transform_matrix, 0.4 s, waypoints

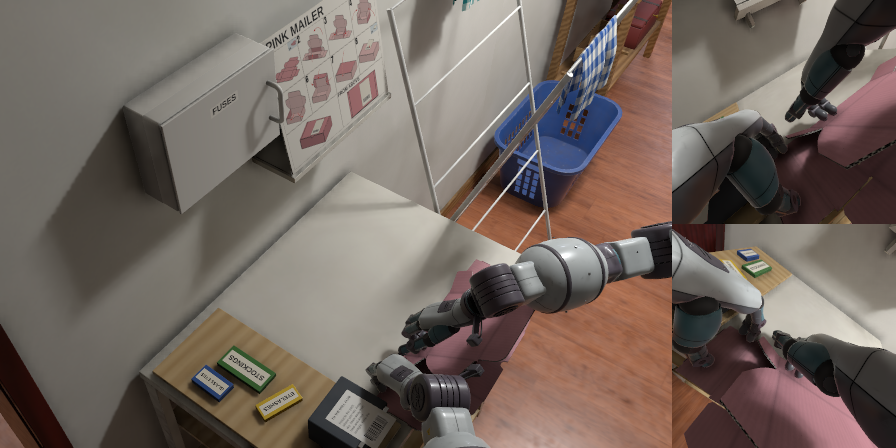R 554 20 821, -20 -1 -98, 98 6 -20, 0, tips 84 118 98, 34 101 130, 6 104 137. L 575 150 804, 0 -14 -99, -98 21 -3, 66, tips 21 -14 153, 30 -101 155, 6 -101 155. Base. Camera 249 825 2094, 41 -55 -73, -80 -60 0
right matrix: -0.065 0.977 -0.202 0.554 0.998 0.064 -0.013 0.020 0.000 -0.202 -0.979 0.821; gripper: 0.000; thumb: 0.084 0.118 0.098; index: 0.034 0.101 0.130; middle: 0.006 0.104 0.137
left matrix: -0.209 -0.978 0.003 0.575 -0.968 0.206 -0.145 0.150 0.141 -0.033 -0.989 0.804; gripper: 0.066; thumb: 0.021 -0.014 0.153; index: 0.030 -0.101 0.155; middle: 0.006 -0.101 0.155
base: 0.000 0.000 0.000

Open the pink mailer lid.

right matrix: -0.065 0.975 -0.210 0.554 0.998 0.064 -0.014 0.020 0.000 -0.211 -0.977 0.815; thumb: 0.083 0.118 0.098; middle: 0.007 0.102 0.138
left matrix: -0.205 -0.979 0.021 0.575 -0.968 0.199 -0.154 0.151 0.146 -0.051 -0.988 0.788; gripper: 0.064; thumb: 0.023 -0.017 0.153; middle: 0.005 -0.102 0.155
